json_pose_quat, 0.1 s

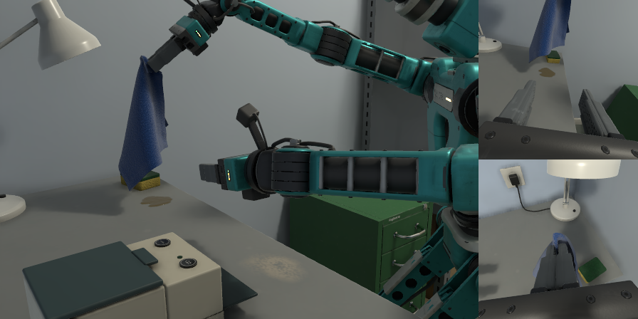R 703 61 1112, 72 32 -61, 50 -85 15, 4. L 513 264 940, 63 -75 -21, -76 -65 0, 65. Camera 346 1008 1161, 18 -95 -26, -98 -18 -3
{"right": {"position": [0.703, 0.061, 1.112], "rotation": [0.049, -0.857, -0.269, -0.437], "gripper": 0.004}, "left": {"position": [0.513, 0.264, 0.940], "rotation": [0.265, 0.706, -0.326, 0.570], "gripper": 0.065}}

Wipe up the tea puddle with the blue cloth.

{"right": {"position": [0.706, 0.064, 1.112], "rotation": [0.050, -0.855, -0.270, -0.441], "gripper": 0.000}, "left": {"rotation": [0.265, 0.705, -0.328, 0.570]}}
